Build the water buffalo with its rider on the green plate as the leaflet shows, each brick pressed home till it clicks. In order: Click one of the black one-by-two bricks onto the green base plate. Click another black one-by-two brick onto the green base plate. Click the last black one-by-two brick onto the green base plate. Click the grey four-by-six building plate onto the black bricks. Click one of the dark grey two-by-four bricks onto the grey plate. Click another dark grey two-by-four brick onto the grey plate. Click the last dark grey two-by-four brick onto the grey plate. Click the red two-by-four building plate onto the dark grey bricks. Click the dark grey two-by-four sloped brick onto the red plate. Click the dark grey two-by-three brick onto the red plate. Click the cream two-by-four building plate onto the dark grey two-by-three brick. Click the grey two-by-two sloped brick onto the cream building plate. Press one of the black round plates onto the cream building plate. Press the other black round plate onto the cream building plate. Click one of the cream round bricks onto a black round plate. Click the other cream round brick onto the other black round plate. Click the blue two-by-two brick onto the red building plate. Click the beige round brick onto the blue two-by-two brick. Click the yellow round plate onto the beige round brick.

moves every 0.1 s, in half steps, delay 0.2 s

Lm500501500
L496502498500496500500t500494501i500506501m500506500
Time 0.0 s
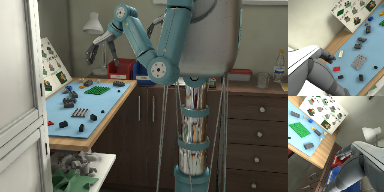C517 R520563763500600500405500530096t515488623i521606624m504606625e600549731 L457568605500600500595500470096t515512623i521394624m504394625e515566554

L489506493500488500500t500489501i500511501m500512500
L475514482500472500500t500489501i500512501m500512500
L461524470500454500500t500487500i500512500m500512500
L448534461500440500500t500488500i500511500m500512500
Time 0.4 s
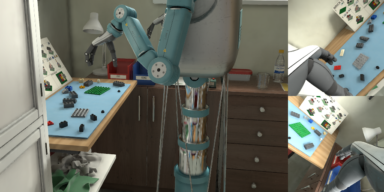C517 R520563763500600500405500530096t515488623i521606624m504606625e600549731 L454570603500600500598500479083t515502624i521405626m504404625e516566555

L441540457500432500500t500488500i500511500m500512500
L439546453498428501500t500487500i500511500m500512500
L439552453498428501500t500489500i500512500m500512500e481502535
L441556457498432501500t500490500i500512500m500512500e471496518
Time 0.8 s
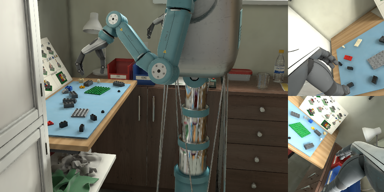C517 R520563763500600500405500530096t515488623i521606624m504606625e600549731 L443578594501600501597499526055t515488624i521418626m504418625e515568562

L447560460498438501500t500491500i500512500m500512500e472494515
L460556468498454501500t500491500i500506500m500505500
L478544483499474503500t500497500i500505500m500505500
L490528492499488503500t500496500
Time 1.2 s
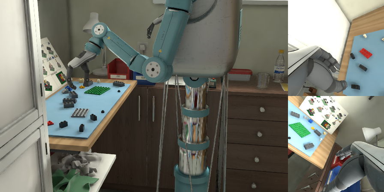C517 R520563763500600500405500530096t515488623i521606624m504606625e600549731 L432590586501600500577499564030t515477625i521432626m504432625e510567567

L498516497t500499499i500503499m500502499e498498492
L498508501t500494499i500505499m500502499e492496484
L500504500t500499500i500501500m500501500e491496482
Lt500496500i500502500m500501500e495498489
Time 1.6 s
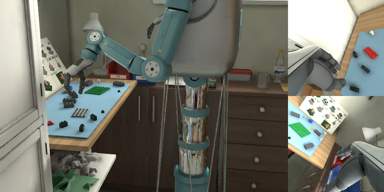C517 R520563763500600500405500530096t515488623i521606624m504606625e600549731 L430594585500600500573500568023t515473624i521436625m504434625e509567566

L500500500t500493499i500503499m500502500
Lt500501500i500498500m500499500
hold
hold
